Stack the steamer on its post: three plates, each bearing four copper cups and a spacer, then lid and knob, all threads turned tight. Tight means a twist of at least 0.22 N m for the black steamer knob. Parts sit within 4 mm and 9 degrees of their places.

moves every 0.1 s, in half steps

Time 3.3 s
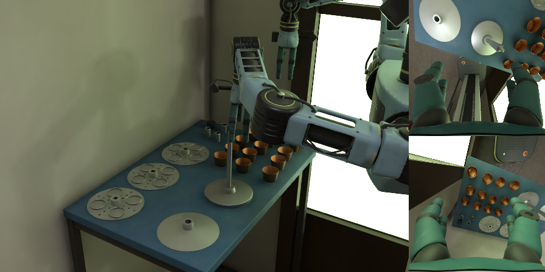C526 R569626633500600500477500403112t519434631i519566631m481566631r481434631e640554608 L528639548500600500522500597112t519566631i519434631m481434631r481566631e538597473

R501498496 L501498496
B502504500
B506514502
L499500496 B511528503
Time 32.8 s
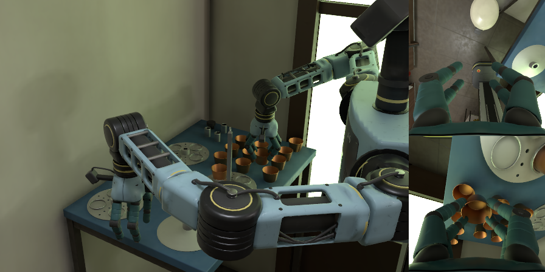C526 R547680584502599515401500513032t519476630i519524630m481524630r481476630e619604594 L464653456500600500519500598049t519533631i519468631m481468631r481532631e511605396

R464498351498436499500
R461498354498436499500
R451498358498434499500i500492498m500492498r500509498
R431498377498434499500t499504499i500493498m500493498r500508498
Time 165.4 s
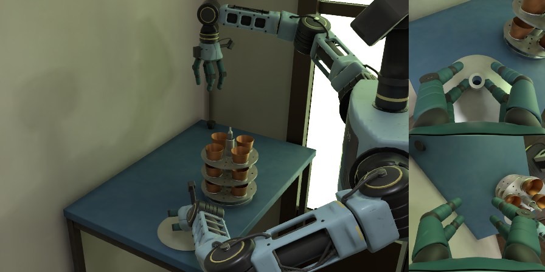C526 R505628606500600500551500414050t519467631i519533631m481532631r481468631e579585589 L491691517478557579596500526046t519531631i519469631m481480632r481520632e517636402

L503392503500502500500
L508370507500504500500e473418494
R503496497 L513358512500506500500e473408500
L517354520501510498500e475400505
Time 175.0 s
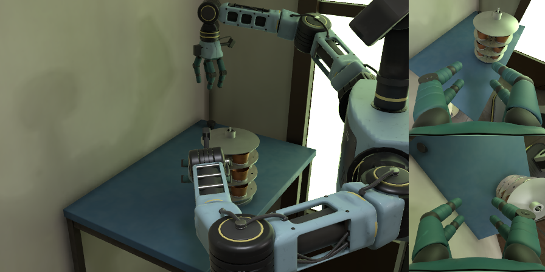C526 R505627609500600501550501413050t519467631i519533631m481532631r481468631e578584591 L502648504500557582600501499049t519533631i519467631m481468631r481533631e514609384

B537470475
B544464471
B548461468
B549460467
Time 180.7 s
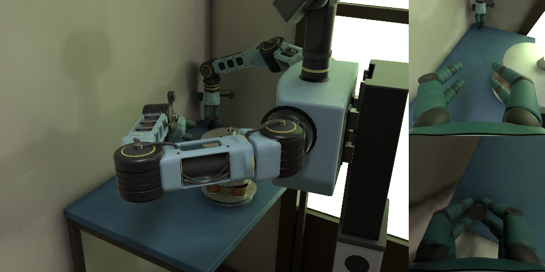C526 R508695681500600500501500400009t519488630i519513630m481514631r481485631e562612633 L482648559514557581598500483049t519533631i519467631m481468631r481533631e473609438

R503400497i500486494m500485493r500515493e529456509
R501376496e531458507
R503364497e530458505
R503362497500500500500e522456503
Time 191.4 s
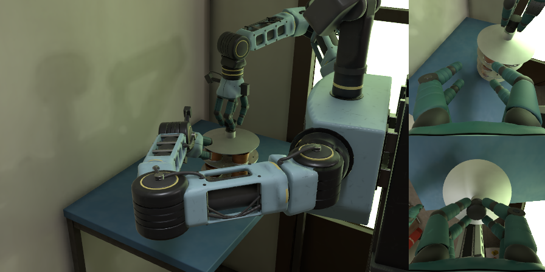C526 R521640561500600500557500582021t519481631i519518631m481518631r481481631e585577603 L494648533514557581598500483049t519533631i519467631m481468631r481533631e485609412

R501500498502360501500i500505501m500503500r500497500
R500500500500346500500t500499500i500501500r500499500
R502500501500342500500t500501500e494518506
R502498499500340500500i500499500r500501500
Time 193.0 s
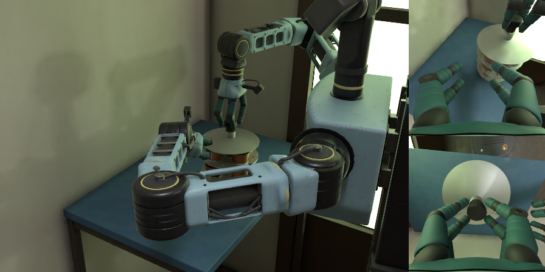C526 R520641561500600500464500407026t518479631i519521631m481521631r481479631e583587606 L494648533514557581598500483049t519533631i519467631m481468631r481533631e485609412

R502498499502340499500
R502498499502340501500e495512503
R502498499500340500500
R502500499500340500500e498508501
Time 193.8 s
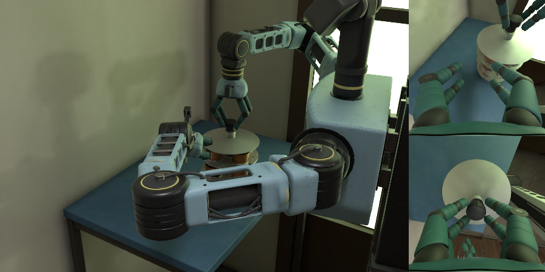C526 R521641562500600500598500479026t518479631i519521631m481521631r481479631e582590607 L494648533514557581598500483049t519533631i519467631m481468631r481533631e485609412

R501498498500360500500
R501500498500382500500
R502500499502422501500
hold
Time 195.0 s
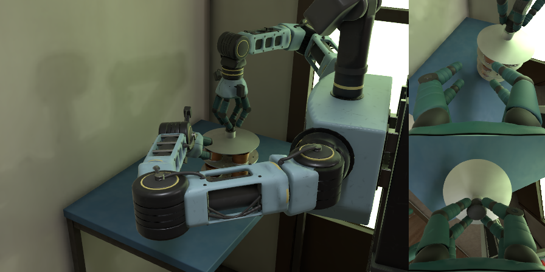C526 R520641561500600500587500548016t518483632i519516632m481514631r481485631e582592608 L494648533514557581598500483049t519533631i519467631m481468631r481533631e485609412

R502500499500568500500t500502499i500496499r500503499
R502500499500608500500t500506497i500490496m500492496r500509496
R502500499500638500500t500510496i500485494m500486494r500514494
R502498499500652500500t500511495i500484493m500484493r500516493e499490498
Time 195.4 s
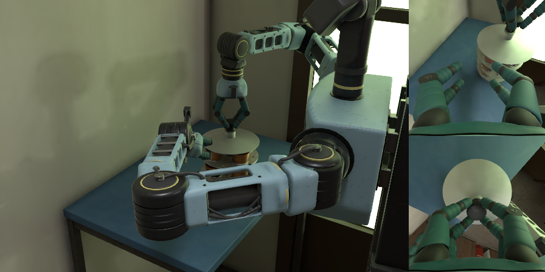C526 R520641561500600500600500495012t519485631i519514631m481512630r481487630e582591607 L494648533514557581598500483049t519533631i519467631m481468631r481533631e485609412

R502498499500656500500m500486494r500515494
R502498499500658500500t500510496e499484496
R502498499500660500500t500509497
R502498499500660500500i500485493
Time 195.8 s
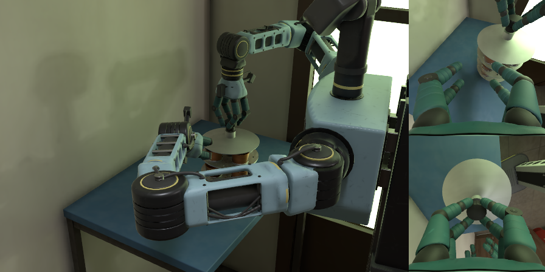C526 R520641561500600501562500421011t519486630i519513631m481512630r481487630e582589607 L493648533514557581598500483049t519533631i519467631m481468631r481533631e485609412

R502498499498660499500e501486496
R504498499498660499500
R504498499498660499500
R504498499500660500500e501486496
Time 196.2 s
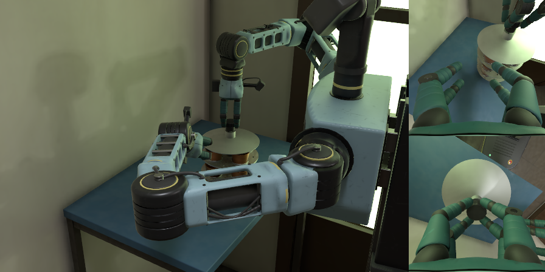C526 R520641562500600500481500402010t519487630i519513630m481512630r481487630e582587606 L493648533514557581598500483049t519533631i519467631m481468631r481533631e485609412

R504498499500658500500
R504498499500658500500
R504498499498658499500e504486495
R505498497498660501500
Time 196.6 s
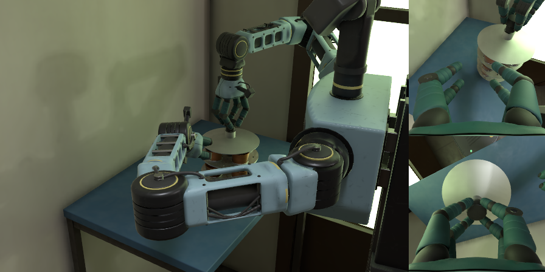C526 R520641562501600500413501450010t519487630i519513631m481512630r481488630e583585606 L493648533514557581598500483049t519533631i519467631m481468631r481533631e485609412

R505498497499660502500
R505498497500660500500e502484494
R503498497500660500500
R503498497498660499500
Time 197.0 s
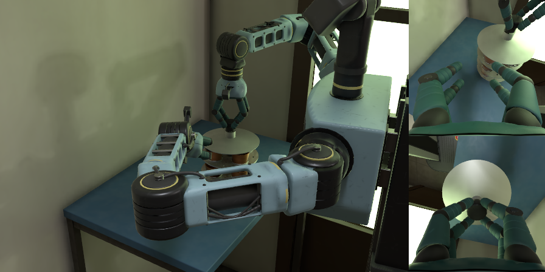C526 R520641562500600500406500534010t519487630i519514631m481512630r481488630e583583605 L494648533514557581598500483049t519533631i519467631m481468631r481533631e485609412

R503498497499660502500e504484495
R503498497499658502500
R503498497500658500500e502480492
R503498497500658500500
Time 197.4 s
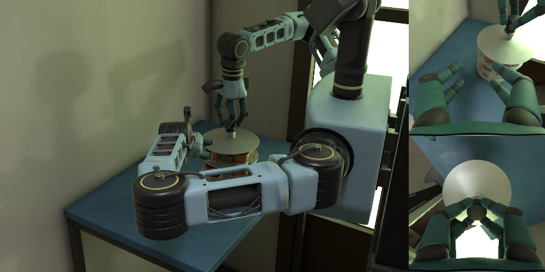C526 R520641562500600500464500593010t519487630i519514631m481512630r481488630e584581604 L494648533514557581598500483049t519533631i519467631m481468631r481533631e485609412

R503498497500660500500e504480493
R503498497500658500500
R503498497499642502500e503480490
R502498499499618502500
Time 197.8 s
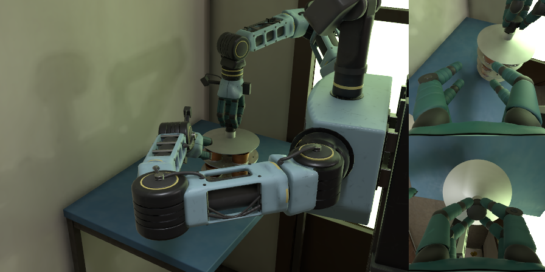C526 R520641562500600500544500590010t519487630i519514631m481512630r481488630e585578603 L494648533514557581598500483049t519533631i519467631m481468631r481533631e485609412

R502498499500578500500
R502498499500542500500
hold
hold
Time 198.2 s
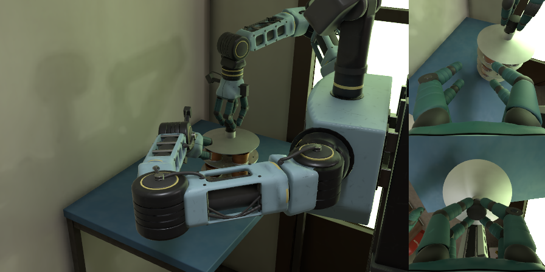C526 R520641562500600500565500576010t519487630i519513631m481512630r481488630e585577603 L494648533514557581598500483049t519533631i519467631m481468631r481533631e485609412

Rt499507498i501484494m501486494r501514494
Ri501484494m501486494r501514494
Rt499507497i501485493m501487494r501514493
Ri501485493m501487494r501514494
Ri501485493m501487494r501514494
Ri501485493m501487494r501514493
R502500499i502485493m502487494r502515493
Ri502485493m502487494r502515493
Ri502485493m502487494r502515493
Ri502485493m502487494r502515493
Ri502485493m502487494r502515493
Ri502485493m502487494r502515493
R502498499t499504499i501492497m501494498r501507497
R502498499500498500500t500501500i500500501m500501500r500500501
R502498499500490500500t500498500i500502500m500502500r500498500
R502498499500480500500t500496500i500504500m500504500r500496500
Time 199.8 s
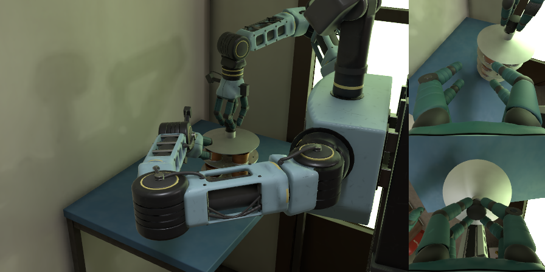C526 R520641562500600500564500577013t519485631i519515631m481513630r481486631e585577603 L494648533514557581598500483049t519533631i519467631m481468631r481533631e485609412

R502500499502452501500t500495500i500504500m500504500
R502500499502412501500i500503500r500497500e497508503
R502500499502376501500t500499500
R502498501500356500500i500502500m500503500r500498500
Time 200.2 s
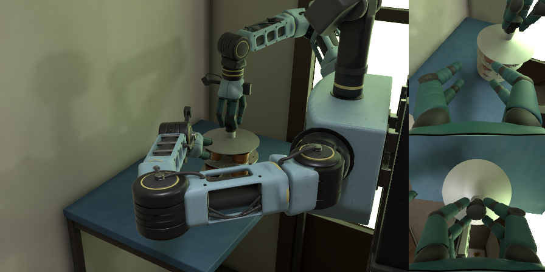C526 R521641562500600500531500595021t519481631i519518631m481517630r481482631e585578603 L494648533514557581598500483049t519533631i519467631m481468631r481533631e485609412

R502498501500346500500t499499500i500502499r500498500e496518507
R502498501500344500500i500502499m500503500r500498500
R501500498500342500500i500502500m500502501r500498500
R501498498502342501500e494514505
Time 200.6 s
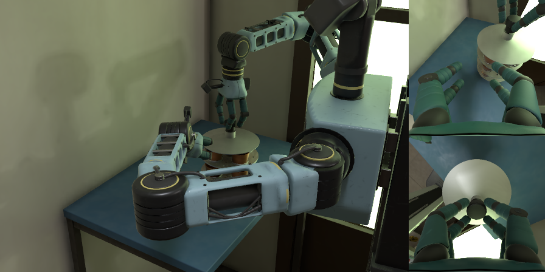C526 R521641562500600500450500587024t519480631i519520631m481520630r481480631e584581604 L494648533514557581598500483049t519533631i519467631m481468631r481533631e485609412

R501500498500342500500
R502500499500342500500
R502500499500342500500e494512505
R502500499502342501500
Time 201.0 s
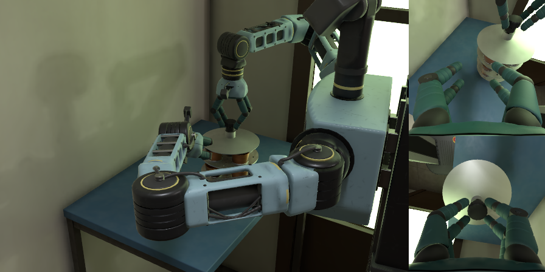C526 R521641562500600499402500520025t518480631i519521631m481521631r481479631e584584605 L494648533514557581598500483049t519533631i519467631m481468631r481533631e485609412

R501498498502342501500t500499500
R501498498502342501500e493510502
R501498498500342500500
R502498499500342500500
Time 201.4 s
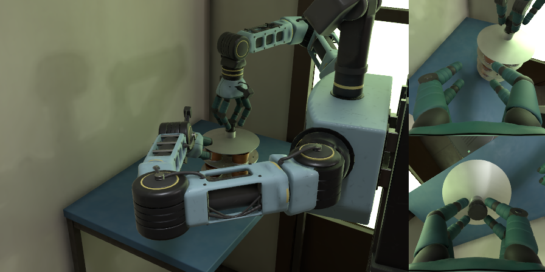C526 R520641562500600500421500439026t518479631i519521631m481521631r481479631e583586606 L494648533514557581598500483049t519533631i519467631m481468631r481533631e485609412

R502500499502342501500e495512503
R502500499502342501500
R502500499502342501500
R502498499502342499500e494506500
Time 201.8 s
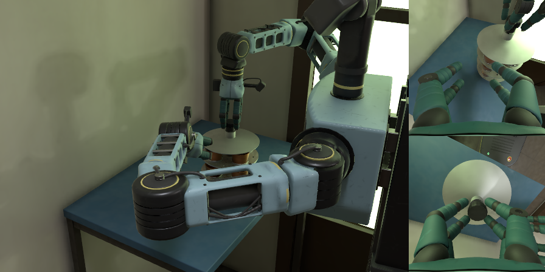C526 R521641562500600500494500400026t518479631i519521631m481521631r481479631e583588607 L494648533514557581598500483049t519533631i519467631m481468631r481533631e485609412

R501498498502342499500
R501498498502342501500
R501500498500342500500e497510503
R502500499500342500500
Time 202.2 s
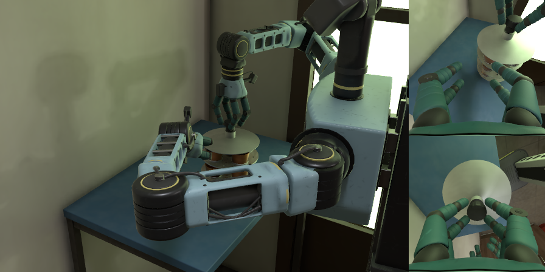C526 R520641562500600500571500430026t518479631i519521631m481521631r481479631e582589607 L494648533514557581598500483049t519533631i519467631m481468631r481533631e485609412

R502500499502342501500
R502498499502342501500e498506501
R502498499502352501500
R502498499500370500500
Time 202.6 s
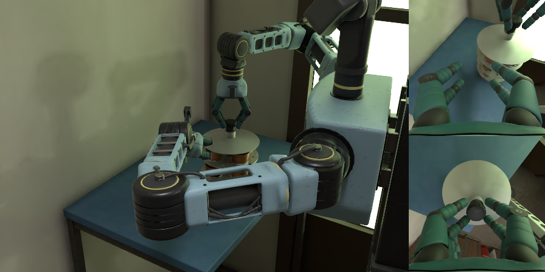C526 R521641562500600500600500507026t518479631i519521631m481521631r481479631e582591607 L494648533514557581598500483049t519533631i519467631m481468631r481533631e485609412

R502500499500402500500
R501500498500440500500
hold
hold
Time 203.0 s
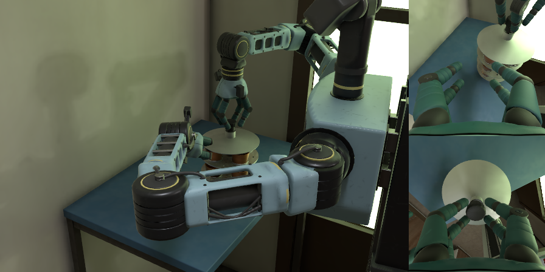C526 R520641562500600500588500548026t518479631i519521631m481521631r481479631e582592607 L494648533514557581598500483049t519533631i519467631m481468631r481533631e485609412

hold
R502498499
hold
Rt500510500i500490500m500495500r500510500
R502498499500504500500
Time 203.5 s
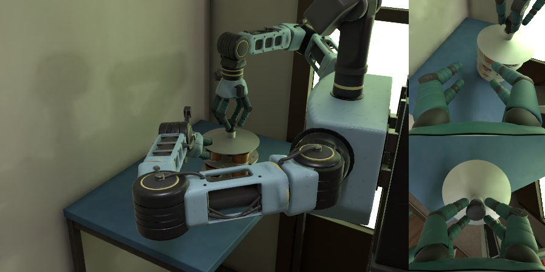C526 R521641562500600500587500549022t518481631i519519631m481520631r481481631e582592607 L494648533514557581598500483049t519533631i519467631m481468631r481533631e485609412

R501498496500510500500t500504500i500495500m500495500r500505500
R502498499500520500500t500498500i500496500m500495500r500498500
R504500499500548500500t500501499i500498499m500499499r500503499e501492498
R502500499499588502500t500507498i500492497m500494497r500509497
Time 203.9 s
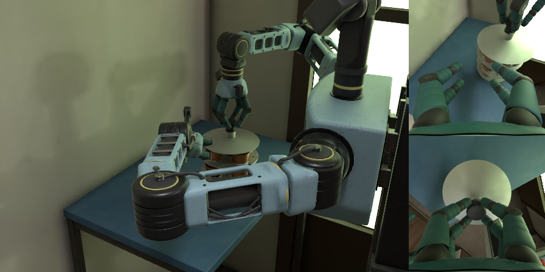C526 R520641562500600500592500540014t519483631i519513631m481515631r481483632e582592607 L494648533514557581598500483049t519533631i519467631m481468631r481533631e485609412

R502500499500624500500t500511496i500489495m500489495r500516494
R502500499500646500500e501490498
R502498499500654500500t500509497i500487495m500488496r500515494
R502498499500658500500t500509497i500486494m500487495r500516493
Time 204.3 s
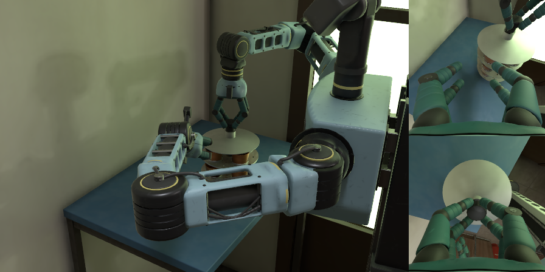C526 R520641562500600500596500471008t519487630i519512631m481514630r481486631e582590607 L493648533514557581598500483049t519533631i519467631m481468631r481533631e485609412

R502498499500658500500t500509497i500485494m500486495r500517493e499484496
R502498499498658499500
R502498499500658500500
R502498499500658500500i500485493m500486494
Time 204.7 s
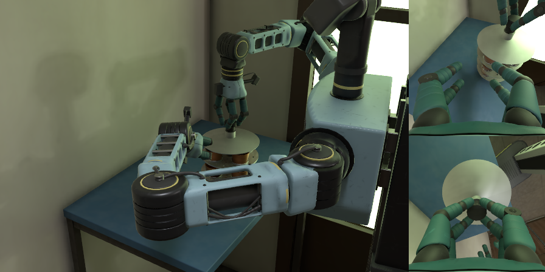C526 R520641562500600500541500409008t519488630i519512631m481514630r481486631e582588607 L494648533514557581598500483049t519533631i519467631m481468631r481533631e485609412

R502500499500658500500e501486496
R502500499499658502500
R502500501499658502500
R504500501498658499500e503488497
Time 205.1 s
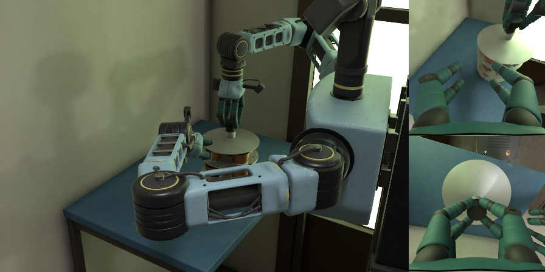C526 R520641562500600500459500409007t519488630i519512631m481514630r481486631e583587606 L494648533514557581598500483049t519533631i519467631m481468631r481533631e485609412

R504500501498658499500
R504500501498660499500
R504500501500660500500e504486495
R504500501500658500500
